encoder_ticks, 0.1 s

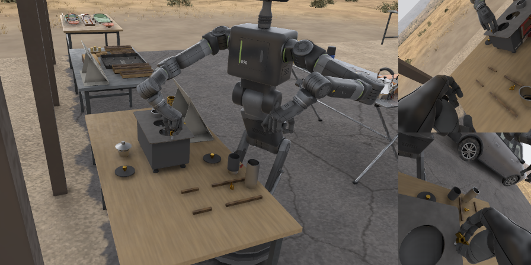R joints 64 22 -61 57 97 -91 -91, 507 -112 217, 2 1 -100, -50 87 0, 8, tips 15 32 124, 24 56 125, 6 54 125, -10 43 56, -22 42 51. L joints 48 72 -40 103 94 -67 -22, 449 340 341, 0 -1 -100, -70 71 0, 24, tips 17 -20 107, 16 -73 108, 6 -43 75, -10 -40 66, -22 -39 60. Torso joints 381. Base. Camera 1483 756 883, -72 -53 -45, -61 79 4
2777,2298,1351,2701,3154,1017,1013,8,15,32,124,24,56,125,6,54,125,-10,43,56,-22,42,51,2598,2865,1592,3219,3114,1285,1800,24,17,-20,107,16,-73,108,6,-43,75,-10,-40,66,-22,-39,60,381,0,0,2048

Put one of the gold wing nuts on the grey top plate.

2774,2294,1351,2691,3152,1020,1005,0,18,50,119,21,45,121,6,48,122,-10,43,55,-21,42,51,2598,2864,1592,3219,3113,1285,1800,24,16,-20,107,16,-74,107,6,-43,75,-10,-40,66,-21,-39,59,381,0,0,2048
